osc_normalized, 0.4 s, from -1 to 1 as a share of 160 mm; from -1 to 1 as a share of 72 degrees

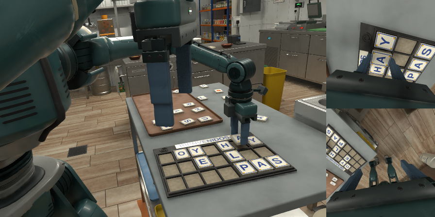R 412 -61 302, 0 0 -100, 0 -100 0, 110. L 501 333 39, 0 1 -100, 46 -89 -1, 51. Base. Camera 488 -353 404, -29 89 -36, 96 28 -9

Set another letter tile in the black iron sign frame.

[0.000, 0.000, 0.000, 0.000, 0.000, 0.000, -1.00, -0.005, -0.013, -0.032, -0.007, -0.001, 0.000, 0.25, 0.000, 0.000, 0.000]
